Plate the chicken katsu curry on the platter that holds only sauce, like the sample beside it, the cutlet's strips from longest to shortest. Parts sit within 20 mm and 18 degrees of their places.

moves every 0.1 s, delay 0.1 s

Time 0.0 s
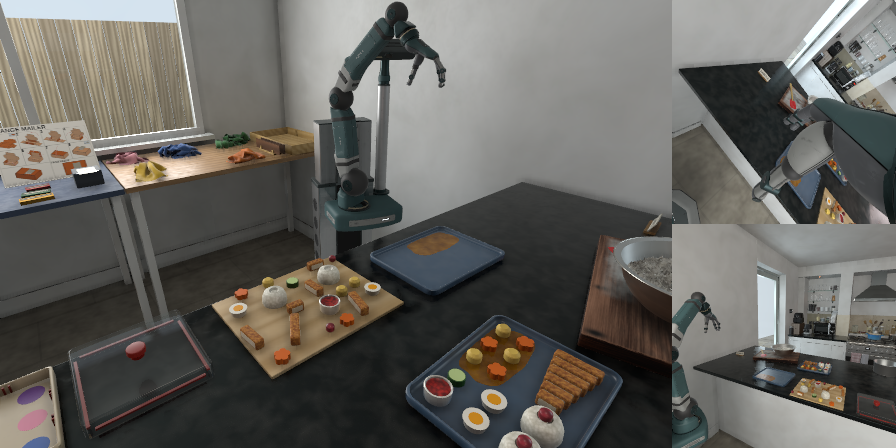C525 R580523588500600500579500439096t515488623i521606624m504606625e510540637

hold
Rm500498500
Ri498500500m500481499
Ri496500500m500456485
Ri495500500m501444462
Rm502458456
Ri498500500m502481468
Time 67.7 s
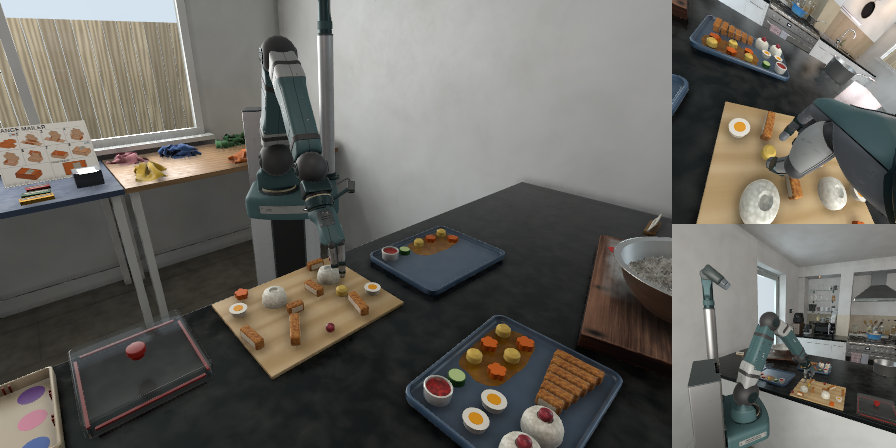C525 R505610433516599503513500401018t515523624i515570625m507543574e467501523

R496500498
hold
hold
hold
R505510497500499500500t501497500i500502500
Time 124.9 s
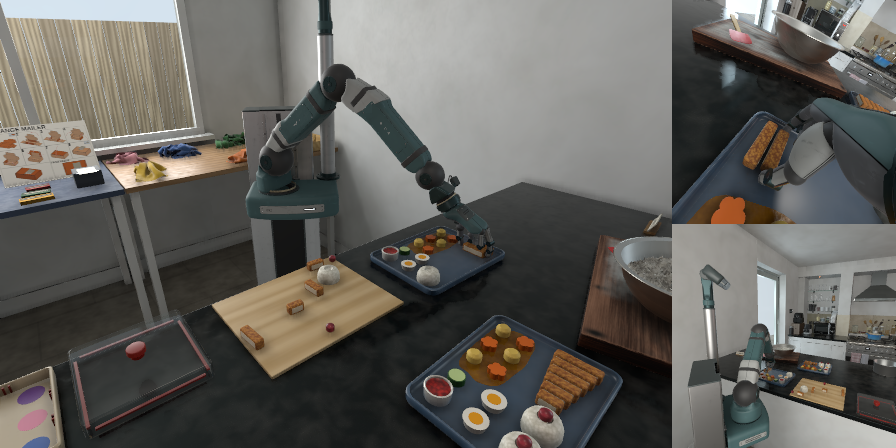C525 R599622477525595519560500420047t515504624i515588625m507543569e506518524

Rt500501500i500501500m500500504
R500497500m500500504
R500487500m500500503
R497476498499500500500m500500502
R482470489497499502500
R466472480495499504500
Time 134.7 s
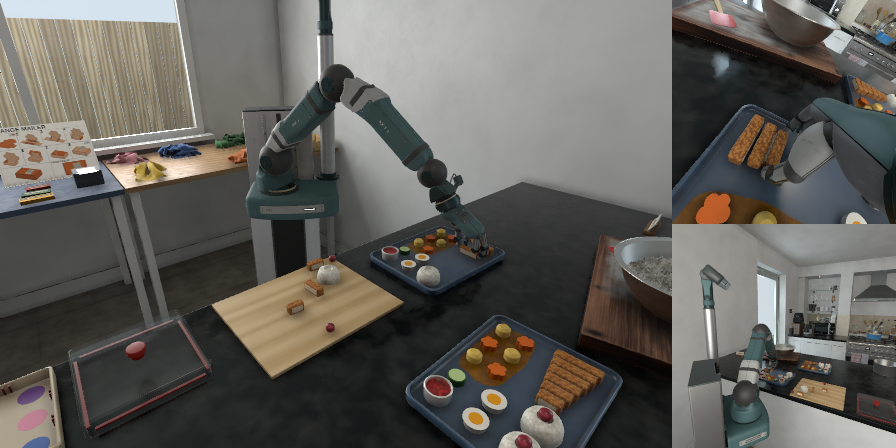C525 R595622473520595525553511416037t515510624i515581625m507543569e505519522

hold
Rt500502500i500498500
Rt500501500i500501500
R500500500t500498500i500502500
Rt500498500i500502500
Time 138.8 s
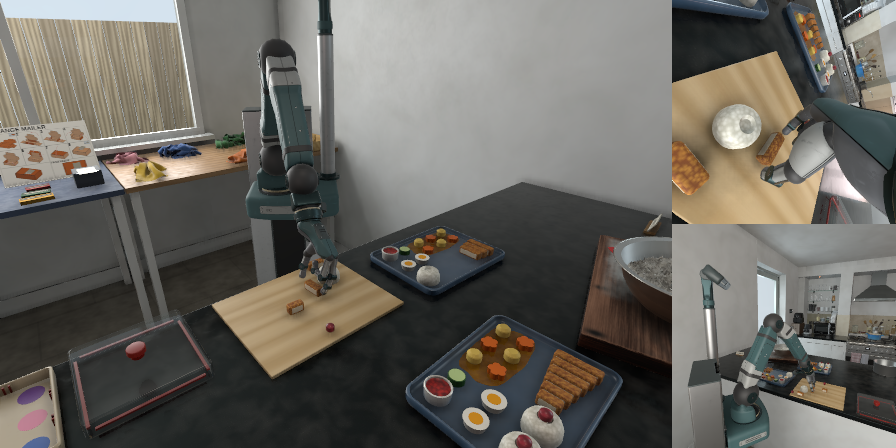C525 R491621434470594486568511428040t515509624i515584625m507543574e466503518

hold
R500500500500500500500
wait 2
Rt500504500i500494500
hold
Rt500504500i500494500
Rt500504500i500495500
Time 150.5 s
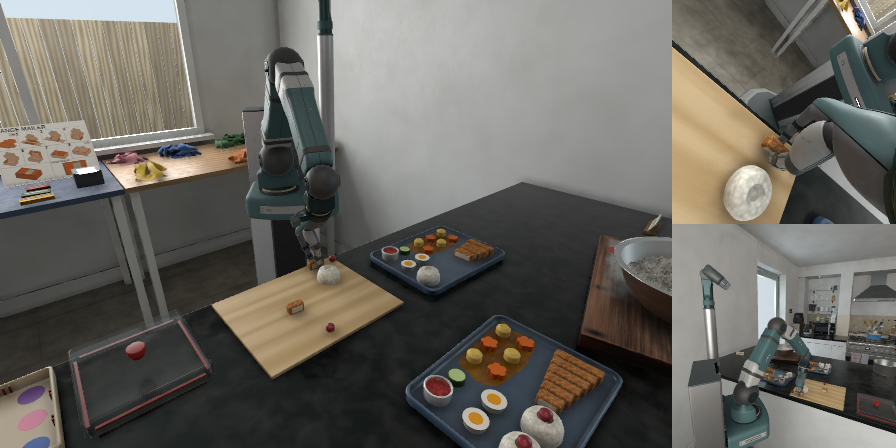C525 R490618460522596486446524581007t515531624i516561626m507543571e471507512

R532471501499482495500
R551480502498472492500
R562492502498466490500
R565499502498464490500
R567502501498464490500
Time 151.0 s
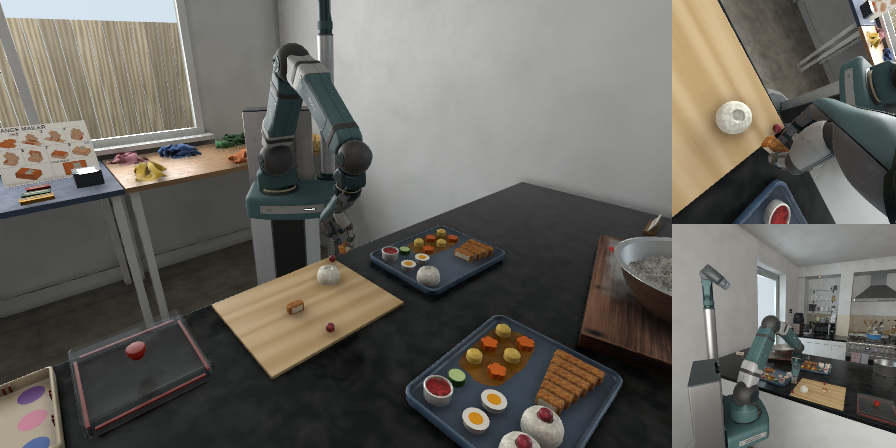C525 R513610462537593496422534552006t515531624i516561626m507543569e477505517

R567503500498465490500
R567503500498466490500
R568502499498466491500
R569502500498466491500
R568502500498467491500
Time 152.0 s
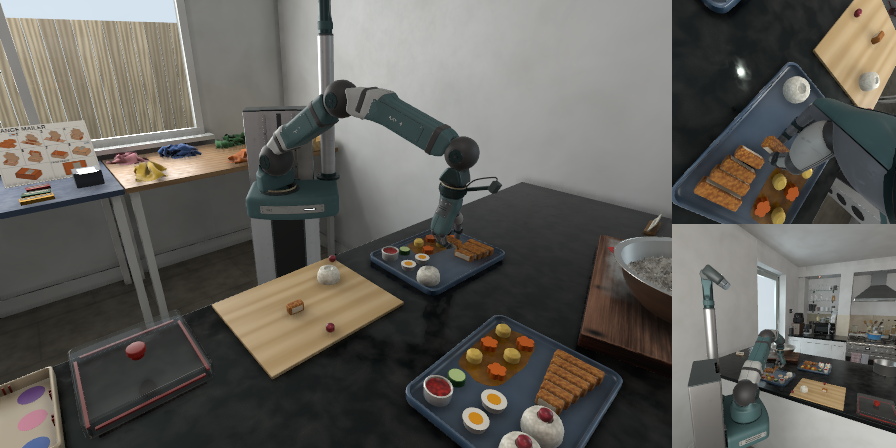C525 R583611466540581543433558454006t515531624i516561626m507543569e510530512

hold
hold
hold
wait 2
R499500499
hold
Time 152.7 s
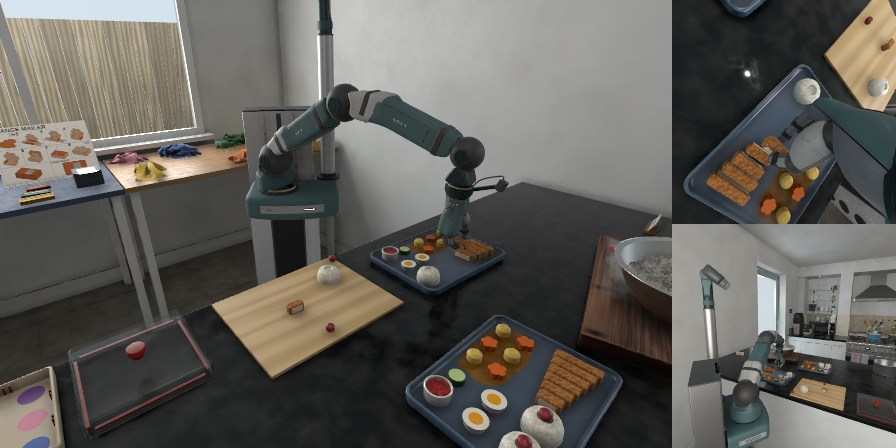C525 R584611465541581542434558453006t515531624i516561626m507543569e510530512

R499500499500499500500
hold
hold
R500509500
R500519500
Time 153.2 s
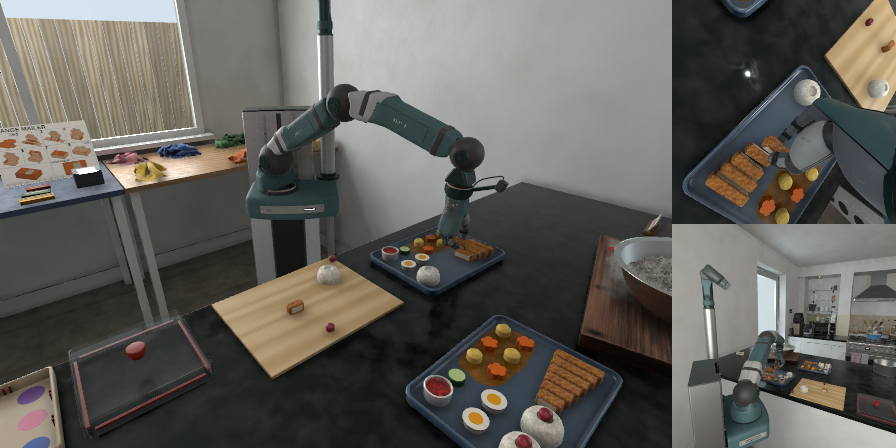C525 R584611465541581543434558452006t515531624i516561626m507543569e510530512

R500524500
R500522500
R500514500t502505499
R500507500
R500502500
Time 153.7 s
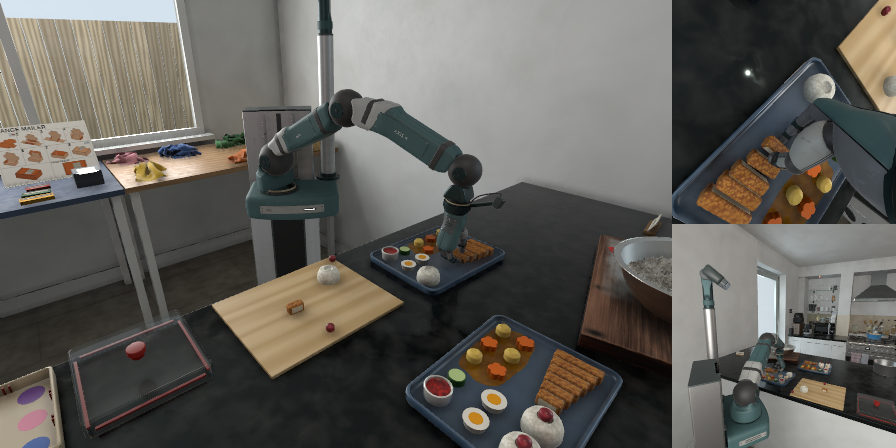C525 R584621465540581543434558452006t515531624i516561626m507543569e512533511

hold
hold
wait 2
Rt500505499
R500499501
hold
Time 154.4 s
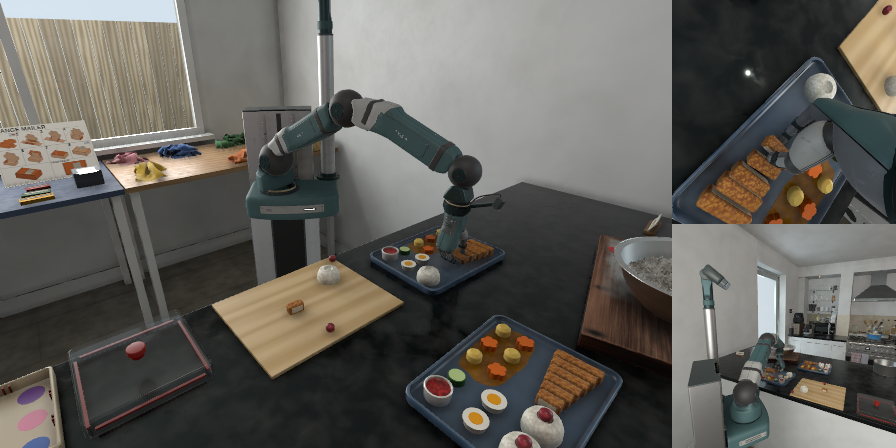C525 R584621465541581543434558452007t516530624i516561626m507543569e512534511

hold
R499500500
hold
Rt500503499i500497499
R500498500t501500500i500499500
R500497500t500498500i500502500
Rt500496500i500504500
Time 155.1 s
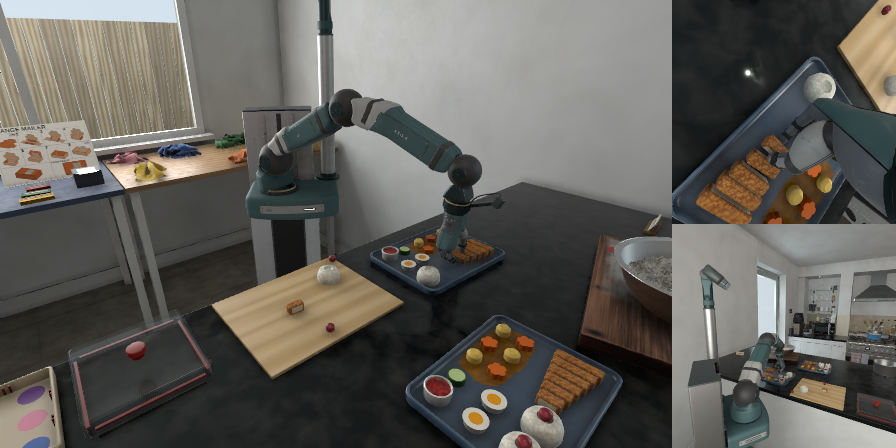C525 R584621465541581543434558452008t516530624i515562626m507543569e512533511

R500493500
R500482500t500498500
R491474496500497499500t500501500i500502500m500500502
R475472488499490497500
R461479480497485495500
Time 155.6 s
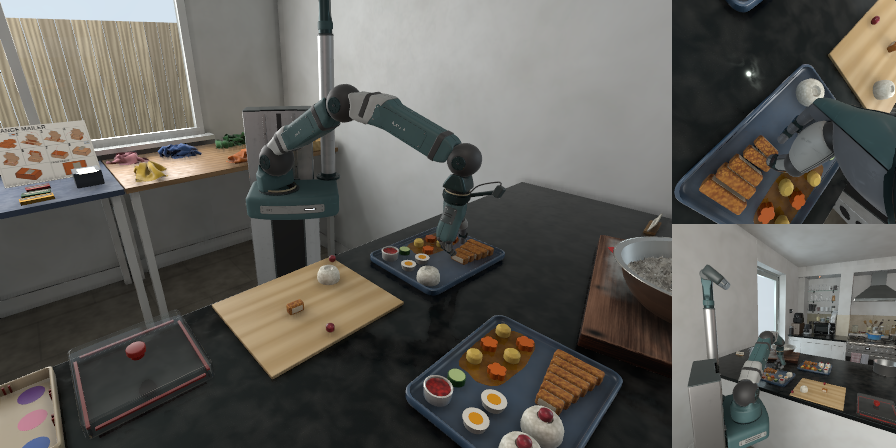C525 R579612463539580545438559448012t516527624i516566626m507543570e508528512

R452489476496481494500t499500500m499500502
R449497474495479494500t499500500m499500502
R449500474494479495500m500500502
R449500474494479496500m500500502
R449500475493479497500m500500502
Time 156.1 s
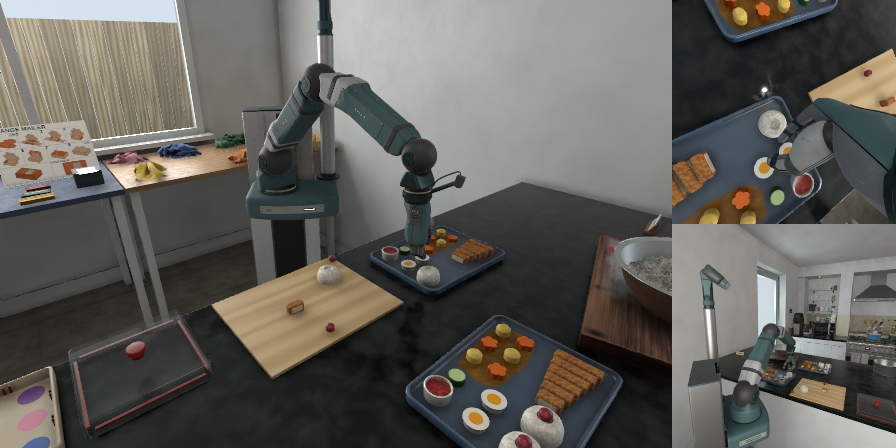C525 R553609450530581550467558425012t515528624i516566626m506543573e491516511

R449500475492479498500
R448500475492480499500
R449500474491480500500
R449500474491479501500
R448500475491479503500
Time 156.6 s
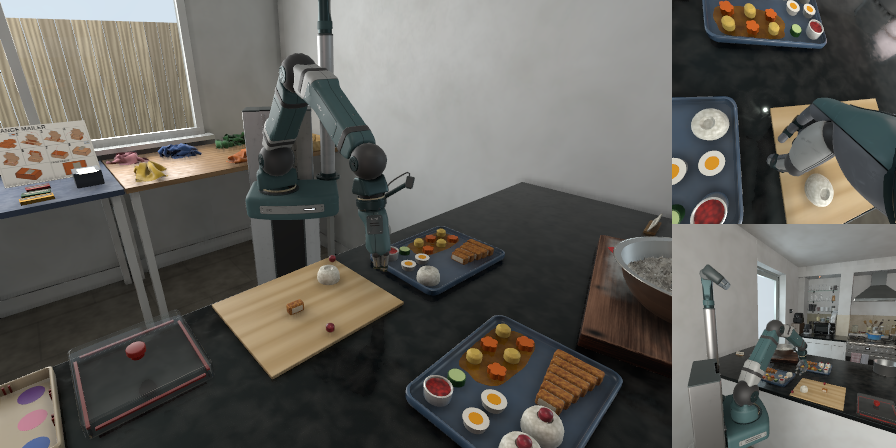C525 R526609437513588545499545411012t515528624i516566626m506543574e479511509

R448500475490479504500
R448499475489479505500
R448500476489479506500
R449500476490480507500
R449500476490480508500
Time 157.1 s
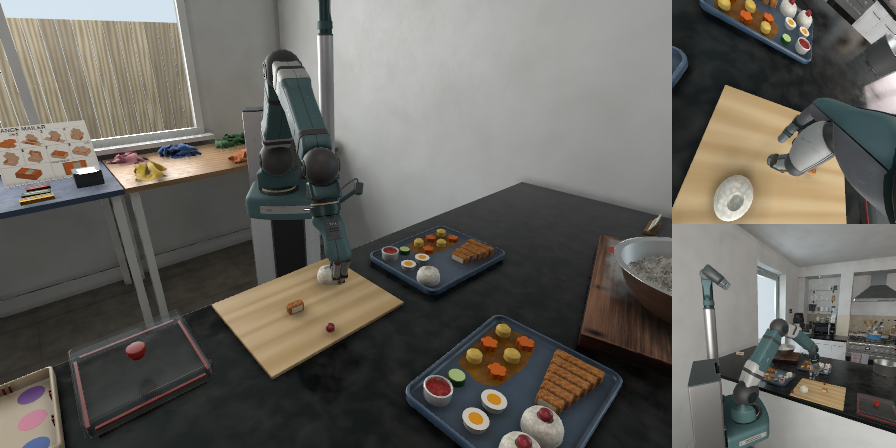C525 R499609423490595529529530409012t515528624i516566626m506543574e469509508

R453500478491481509500
R461500483492484508500
R473500488494490506500
R486500494
R496500498500499501500
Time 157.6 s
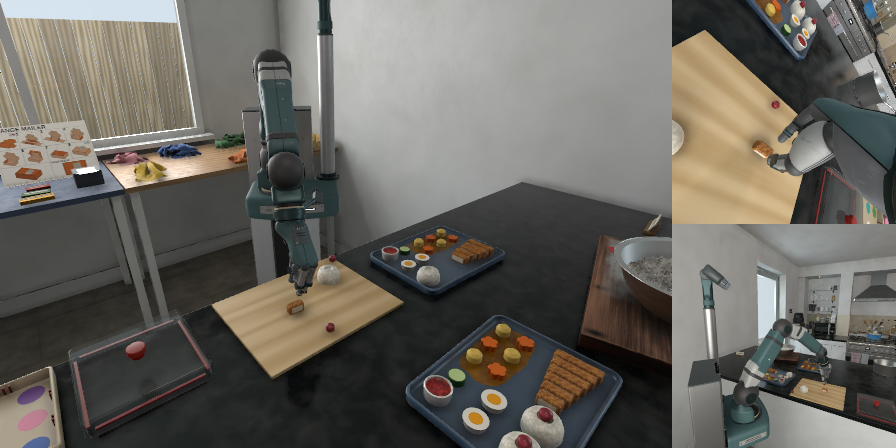C525 R482610415475596513547524415012t515528624i516566626m506543574e464509507

R499500500
R500500500500500500500
R499505500t500498500i499501500
R500516500
R500525500
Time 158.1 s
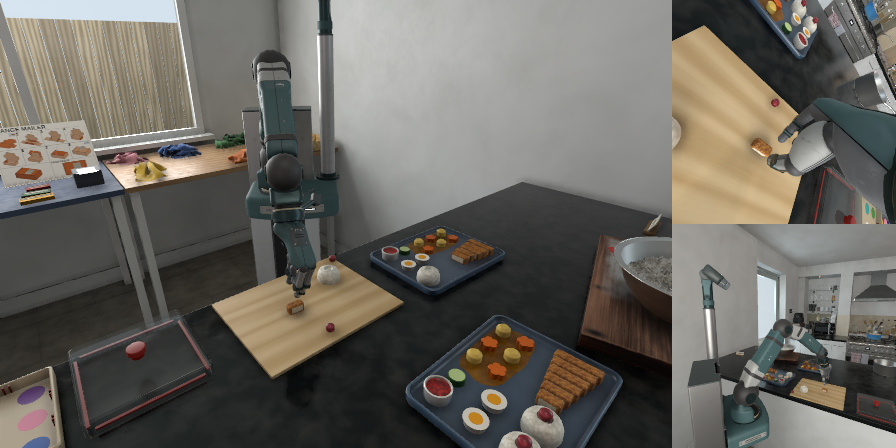C525 R482612415474596513547524415014t515526624i515567626m506543574e464510506

R500528500
R500522501
R500513501
R500505500
hold
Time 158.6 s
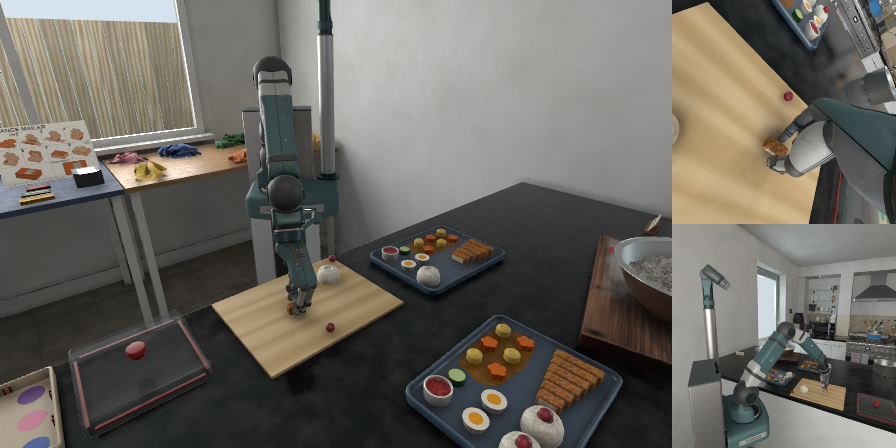C525 R482622415474596513547524415015t515526624i515567626m506543574e465513502

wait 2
Rt500505500i500493500
hold
Rt500505500i501492499
Rt500502500i501494499
Rt500504499i501494498m500500499
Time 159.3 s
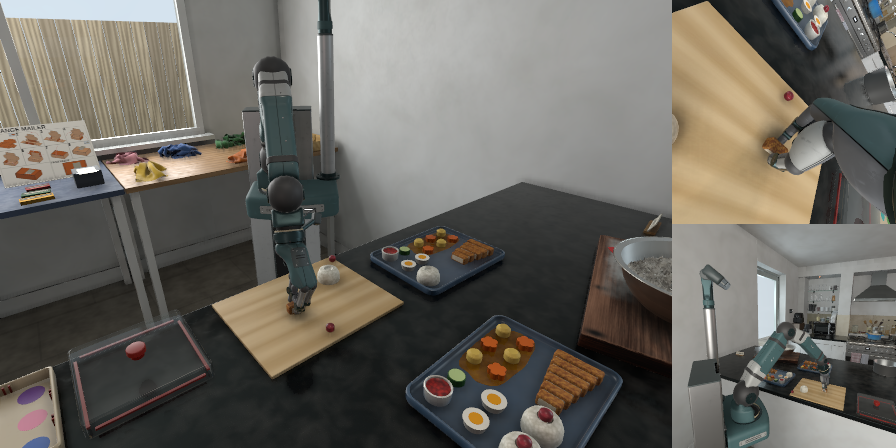C525 R482622415474596513547524415009t515529625i515562626m506543574e465513502

Rm500500497
R500493500t501506499i501495499
R500482500t501505499m500500497
R508473504502503498500m500500497
R521470510505509495500
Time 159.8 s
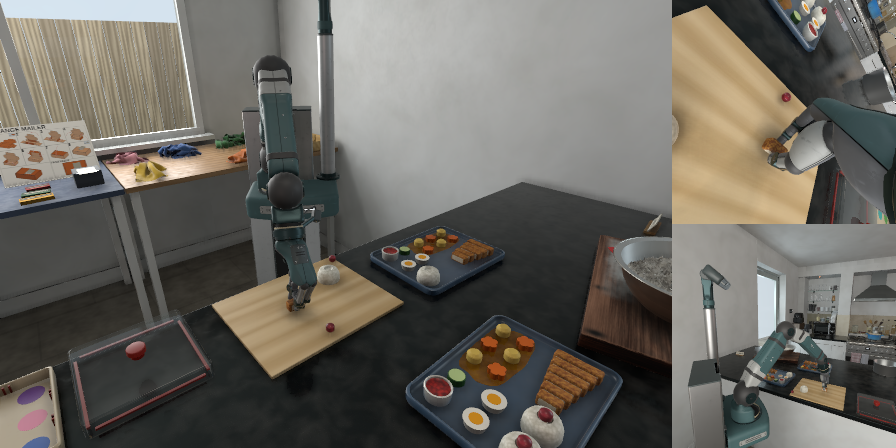C525 R482619415474596513547524415007t515530625i516561626m506543571e465512503

R534477515508515493500
R543489519510519492500
R548498521511521492500
R549501523511521493500
R549501523511521495500
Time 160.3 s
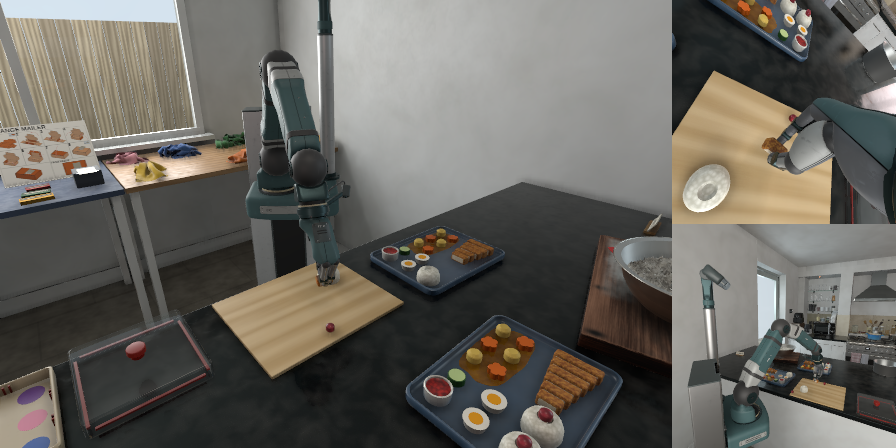C525 R500610424492595531526532409007t516530625i516561626m506544569e470509508

R549502523511521496500
R550502523511522497500
R550501523510522498500
R549501524510521500500
R549502524510521501500
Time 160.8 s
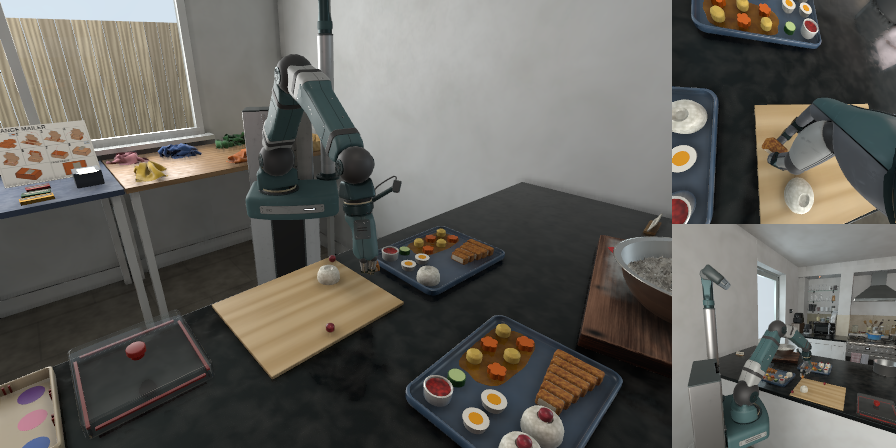C525 R526610436514587548494549413007t516530625i516561626m506544569e480512508

R550502524509522502500
R550501524508522503500
R549501524507522504500
R548501524506521505500
R548501524506521506500
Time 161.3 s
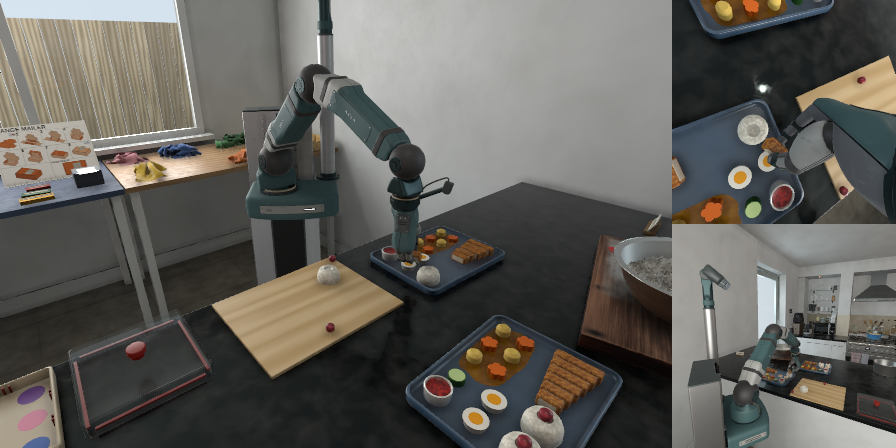C525 R553610449530580552461560430007t516530625i516561626m506544569e493519508

R549500524505521508500
R545500522503520508500
R536501518502516506500
R523500511501511504500
R510500504
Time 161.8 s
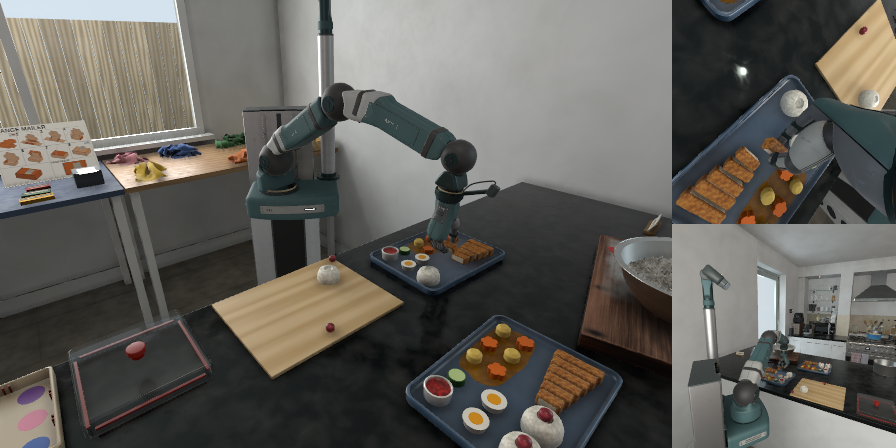C525 R577611461537580546433558454007t516530625i516561626m506544569e508530509

R501500500
hold
hold
hold
R500509500
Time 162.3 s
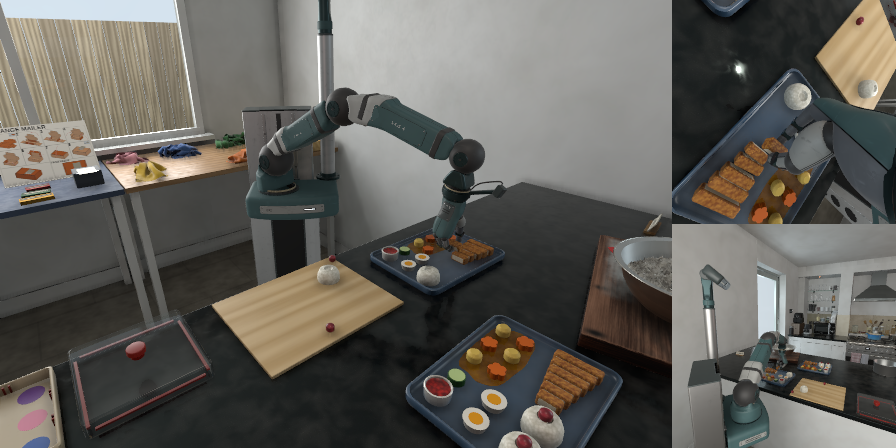C525 R579611462538581545430557457007t516530625i516561626m506544569e510532509

R500518500
R500524500
R500523499
R499515500
R500506500
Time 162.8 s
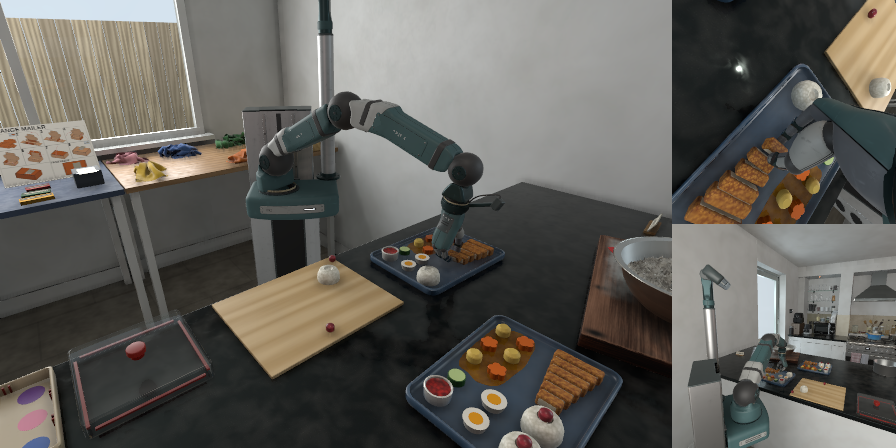C525 R579620462538581545430557457007t516530625i516561626m506544569e511535508

R500501500500500500500
hold
hold
hold
R500498500t500502499i500497499
R500497500t501500500i500499500
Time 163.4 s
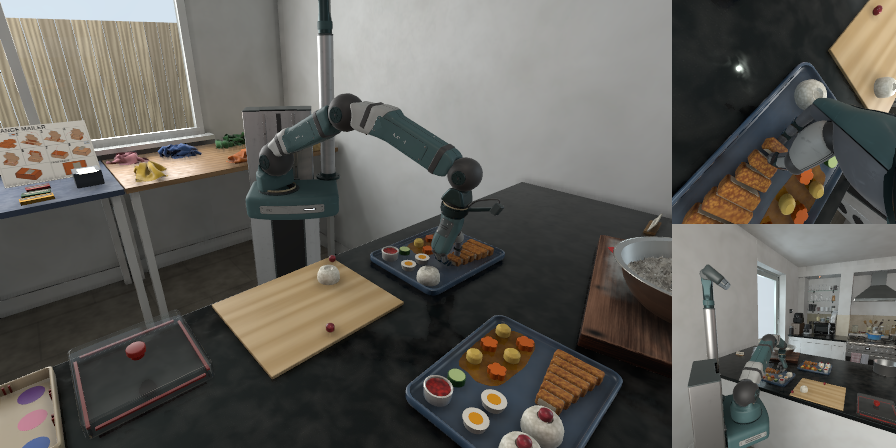C525 R579621462538581545430557457007t516530625i516561626m506544569e512536508

Rt500498500i500502500
R499497500t500496500i500505500
R499487500
R497477500500499499500t500498500i500505500m500500501
R485472497498493496500t500501500m500500502
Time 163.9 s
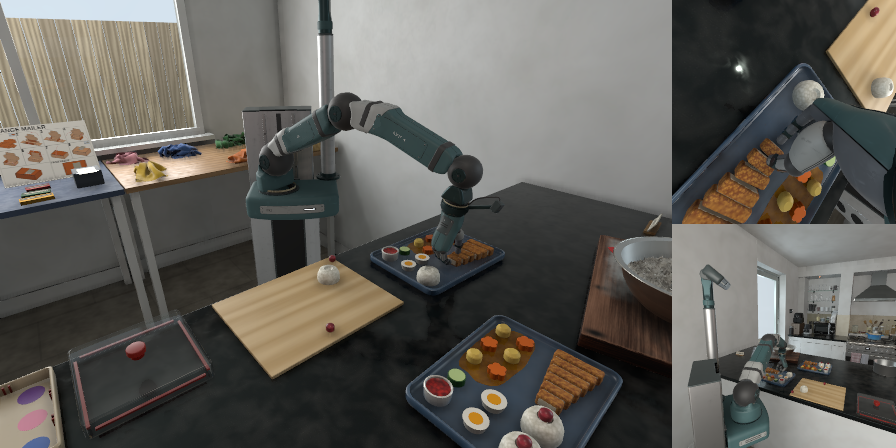C525 R579619462538581545430557457013t515526624i516564626m506543569e511535508

R470475494496487493500t500502500i499501499m500499503
R459484492494482490500i499499499m500500502
R453494491492479490500m500500502
R452499491491478491500m500500502
R453500491490479493500m500500502
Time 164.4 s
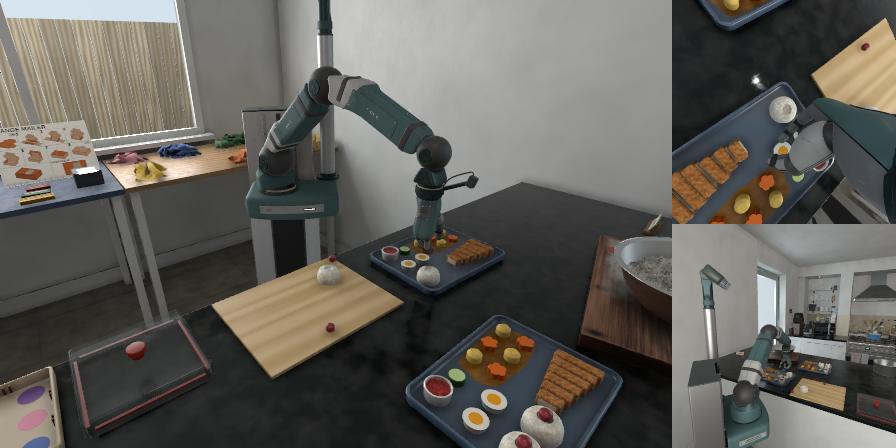C525 R563609459537580547450560437012t516527624i515566625m506543572e497517513

R453500491489479494500
R452499491487479495500m500501501
R452499491486479497500
R452499492485480499500
R452500492485481500500
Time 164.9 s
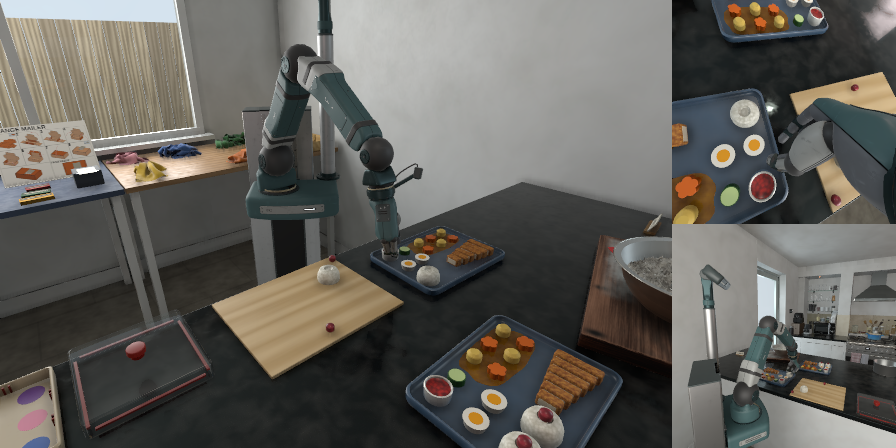C525 R539609454528586542485547413012t516527624i515566625m506543574e480505520

R452500492484481502500
R451499492483481504500
R451499492482482505500
R452500492482483507500
R454500493483484509500
